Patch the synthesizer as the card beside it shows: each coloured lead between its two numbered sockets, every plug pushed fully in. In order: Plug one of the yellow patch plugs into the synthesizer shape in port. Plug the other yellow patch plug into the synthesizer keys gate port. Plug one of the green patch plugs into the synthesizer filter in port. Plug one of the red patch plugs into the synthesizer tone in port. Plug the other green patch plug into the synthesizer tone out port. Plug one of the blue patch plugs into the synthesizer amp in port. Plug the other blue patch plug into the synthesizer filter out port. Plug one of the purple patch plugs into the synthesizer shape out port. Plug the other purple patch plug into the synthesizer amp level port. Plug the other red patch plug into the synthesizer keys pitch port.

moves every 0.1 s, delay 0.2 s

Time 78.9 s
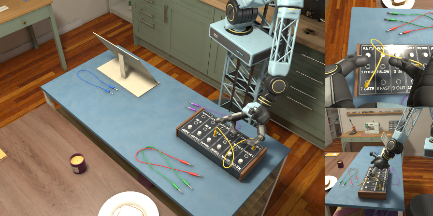C544 R582784498456577453426498567045t500465658i530625657m500533660r470625657e625637597

R470508492502487499500e458501493
R471506492502488499500e453500495
R473506493502488499500
R474506493502488499500
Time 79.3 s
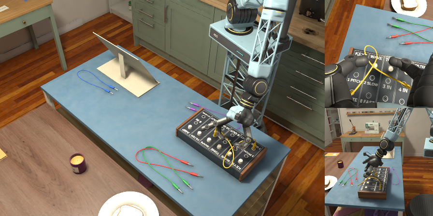C544 R568788494467579449414497550045t500465658i530625657m500533660r470625657e611638593

R474507492502488499500
R473506491501489499500
R472506491501488499500
R470507492502487499500
